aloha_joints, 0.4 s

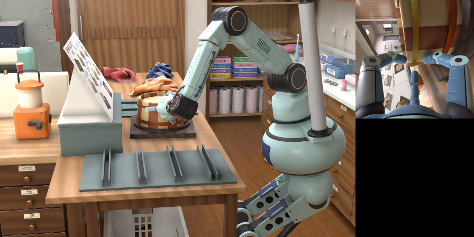R joints -35 36 102 -74 88 1, 467 66 117, 34 -90 -28, 40 40 -82, 38, tips 0 -27 133, 23 14 133, -23 13 133. Torso joints 180. Base. Camera 430 1839 633, -2 -95 -30, -100 2 0
[-0.608, 0.635, 1.786, -1.284, 1.543, 0.016, 0.27, 0.000, -0.027, 0.133, 0.023, 0.014, 0.133, -0.023, 0.013, 0.133, 0.180, 0.000, 0.000, 0.000]

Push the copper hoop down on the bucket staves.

[-0.649, 0.654, 1.742, -1.254, 1.576, 0.001, 0.33, 0.000, -0.033, 0.133, 0.029, 0.017, 0.135, -0.029, 0.017, 0.135, 0.180, 0.000, 0.000, 0.000]
